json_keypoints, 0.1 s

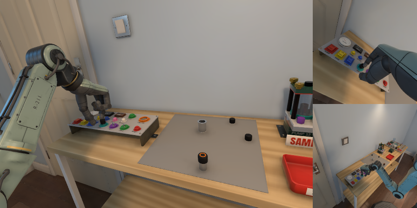R 419 251 93, 0 1 -100, 91 42 1, 12, tips 19 34 149, 20 79 150, 9 52 84, -13 49 77. Camera 244 -345 333, 57 74 -35, 76 -64 -12
{"arm": {"points": [418.3, 249.7, 212.6, 404.1, 244.0, 92.5, 433.3, 257.5, 92.7], "thumb": [19.5, 34.2, 148.6], "index": [20.2, 79.1, 150.5], "middle": [8.5, 51.7, 83.8], "ring": [-13.2, 48.5, 76.9]}}

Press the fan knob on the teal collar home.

{"arm": {"points": [417.1, 249.3, 197.9, 402.3, 242.8, 77.9, 431.7, 256.4, 77.9], "thumb": [19.7, 34.2, 148.7], "index": [19.8, 78.9, 150.4], "middle": [7.5, 51.6, 86.7], "ring": [-13.2, 48.5, 79.7]}}
